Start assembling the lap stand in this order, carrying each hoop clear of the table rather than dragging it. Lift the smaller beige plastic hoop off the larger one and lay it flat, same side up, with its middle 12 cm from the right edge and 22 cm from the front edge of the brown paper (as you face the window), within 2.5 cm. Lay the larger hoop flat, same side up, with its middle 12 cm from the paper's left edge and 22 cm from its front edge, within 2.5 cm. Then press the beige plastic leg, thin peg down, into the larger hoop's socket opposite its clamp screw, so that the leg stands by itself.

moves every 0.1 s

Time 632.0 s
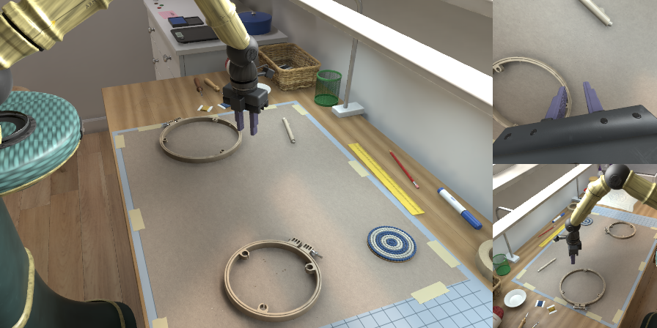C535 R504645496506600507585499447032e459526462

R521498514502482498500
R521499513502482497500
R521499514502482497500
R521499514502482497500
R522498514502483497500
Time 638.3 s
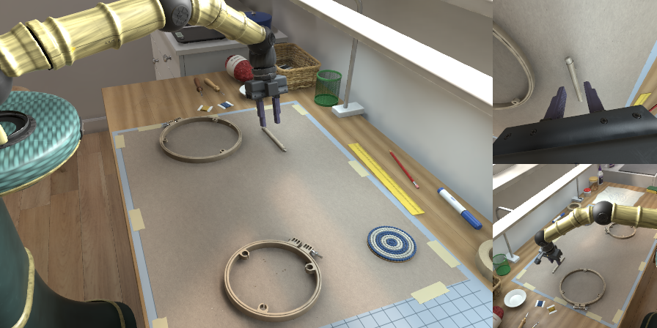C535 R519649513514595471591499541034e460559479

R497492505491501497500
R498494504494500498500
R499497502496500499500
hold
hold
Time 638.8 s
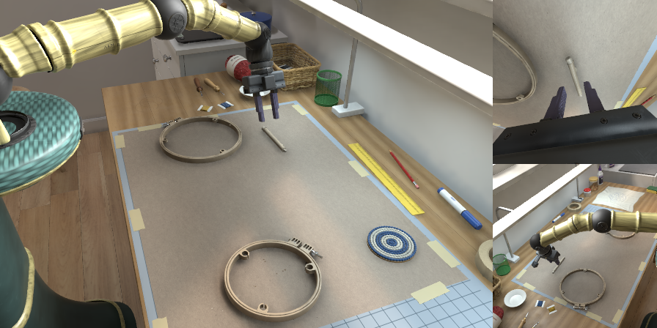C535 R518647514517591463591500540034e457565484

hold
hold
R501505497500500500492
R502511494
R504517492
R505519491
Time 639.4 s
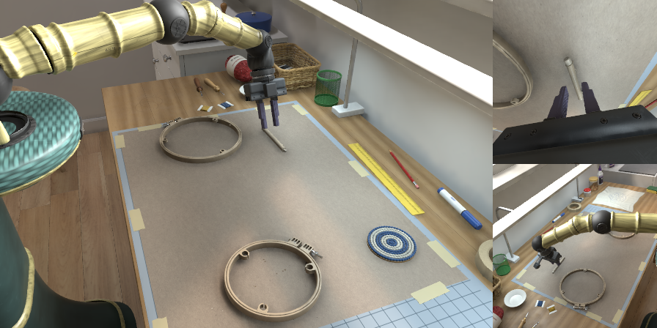C535 R520652511517591463591500540026e458567484

R504518492
R503515494
R502510496
R501507497
R501503498
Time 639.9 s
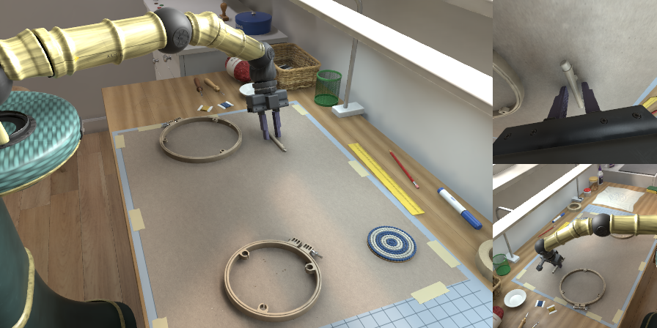C535 R521659509517591463591500541026e459572482

R500501499
R500500500
hold
R500500500
R500500500500500500474
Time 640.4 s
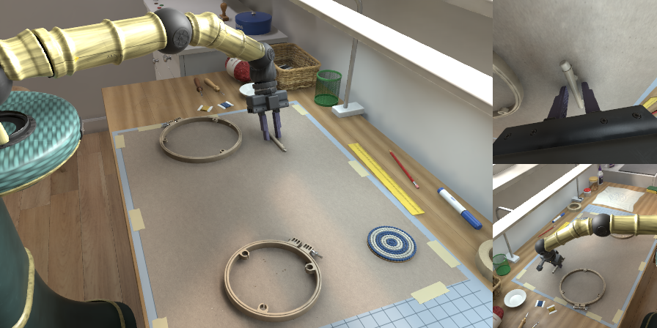C535 R521659509517591463591500541026e459572482

hold
hold
hold
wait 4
R499492500
R498484500501500501500
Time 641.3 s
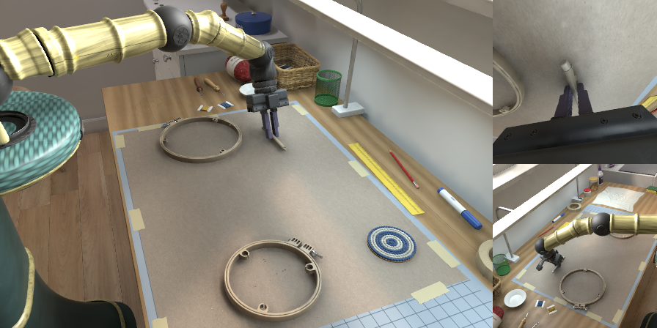C535 R521657509517591463591500541011e459571482

R493478500505500504500
R486477498510499508500
R483478497513499510500
R481481497514500511500
R482484497514500512500
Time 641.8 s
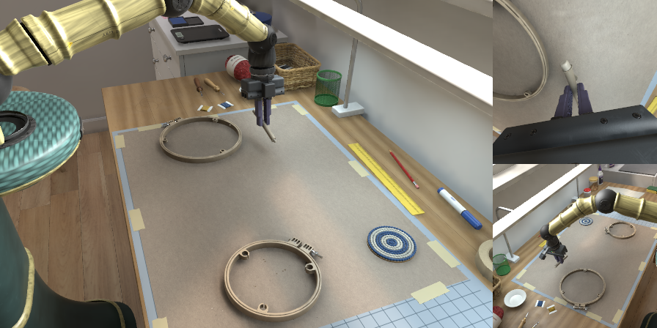C535 R513646508502598482591506542011e463549473

R484485496515500512500
R485486495515500512500
R486487495515499512500
R488488495515499512500
R489489493515500512500
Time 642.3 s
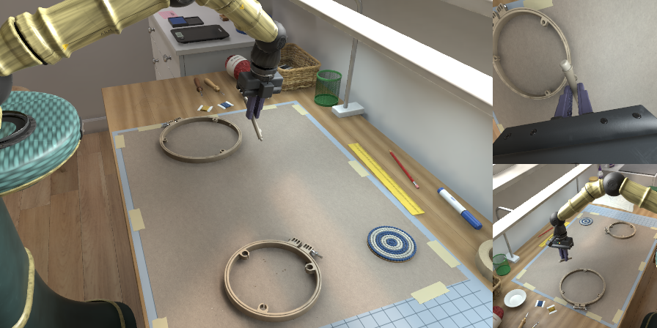C535 R505639505480597510588513545011e470539454

R489489492515500512500
R489489492515499512500
R489490492515499512500
R490491491515500512500
R491491491515500512500
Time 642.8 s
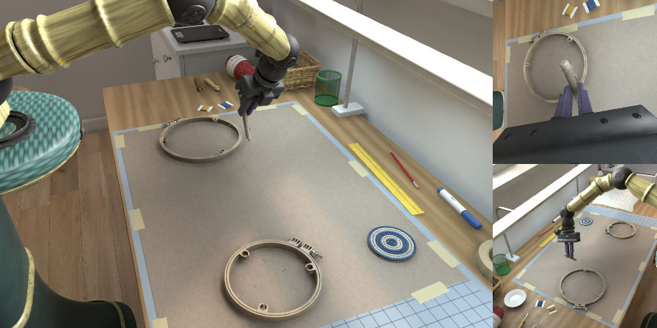C535 R499634500460584536584519550011e477541434

R490492491515499512500
R490494490515499512500
R490494489515500512500
R489494489515500512500
R489496490515500512500
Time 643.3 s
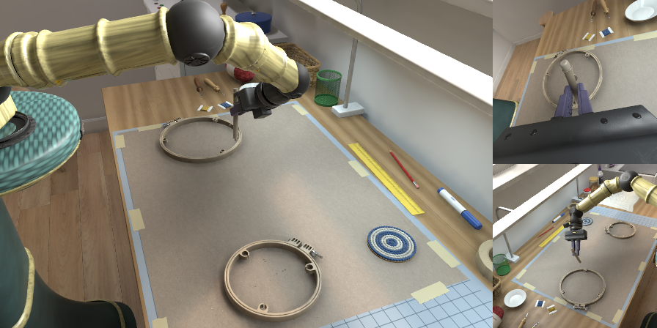C535 R494631495443560556579522557011e481552416

R489498491513499510500
R489501491511499509500
R490504493510500508500
R493507494508500506500
R496509497504500503500
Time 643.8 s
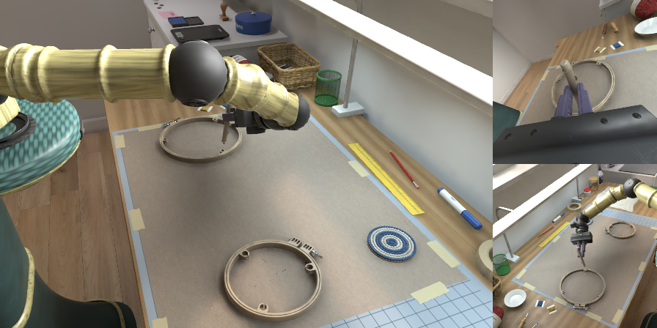C535 R489633491435540565575522562011e482565406

R498509499501500501500
R499506500
R500503499
hold
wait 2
R500501501
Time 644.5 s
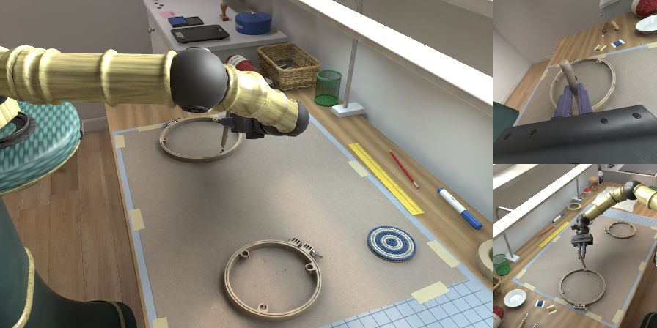C535 R488635491435540565575522562011e482567406

R499503501
R498504500
R498504500
R500504500
R500503500
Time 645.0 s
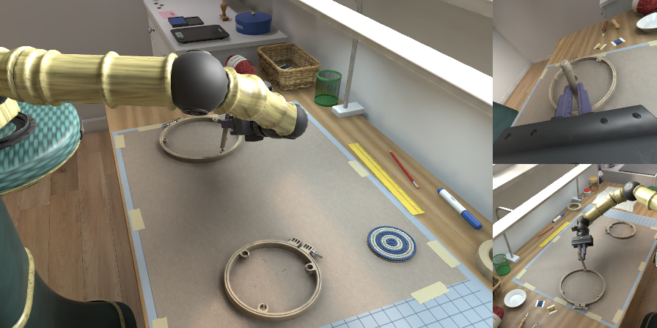C535 R488637491435540565575522562011e482569406

R500503500
R499502501
R498502502
hold
R499502501
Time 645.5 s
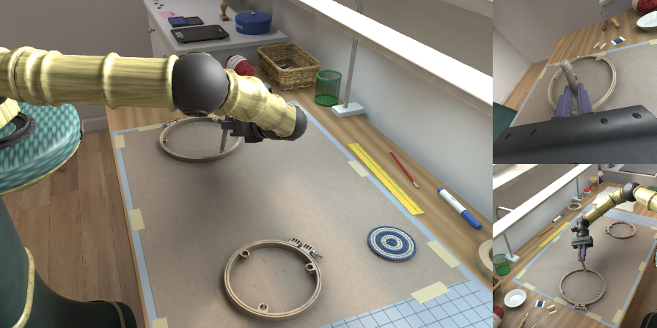C535 R488638492435540565575522562011e482570406

R500503500
R500504500
R500505500
R499507500
R499507500
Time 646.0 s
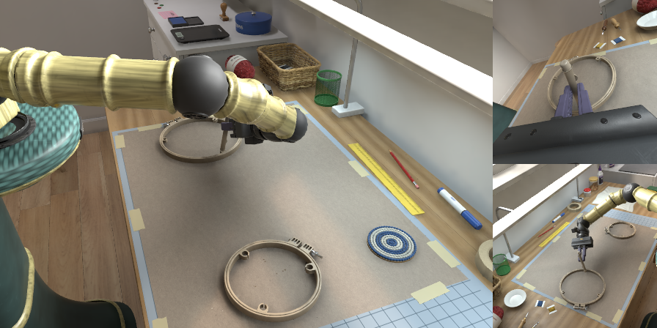C535 R488639492435539565575522562011e482571407

R499506500
R500505500
R500505500
R499507500
R500500500500500500500
